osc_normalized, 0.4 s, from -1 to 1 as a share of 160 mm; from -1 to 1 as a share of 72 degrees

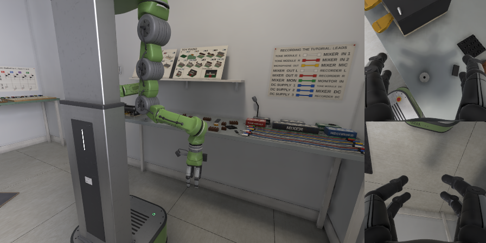R 36 -435 660, 0 0 -100, 98 22 0, 60, tips 18 -38 147, 18 38 147, -18 38 147, -18 -38 147. L 478 181 856, 36 50 -78, 81 -58 0, 126, tips 18 75 146, 18 -77 145, -18 -76 145, -18 77 145. Base. Camera -608 -677 1107, 87 42 -24, 44 -90 2

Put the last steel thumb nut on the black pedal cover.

[0.000, 0.000, 0.000, 0.000, 0.000, 0.000, 0.05, 0.000, 0.000, 0.000, 0.000, 0.000, 0.000, 0.000, 0.000, 0.000, 0.000, 0.000, 0.000, -0.048, -0.008, -0.003, -0.032, 0.012, 0.210, -0.74, 0.000, -0.036, -0.001, 0.000, 0.095, -0.001, 0.000, 0.090, -0.001, 0.000, -0.089, -0.001, 0.000, 0.000, 0.000]
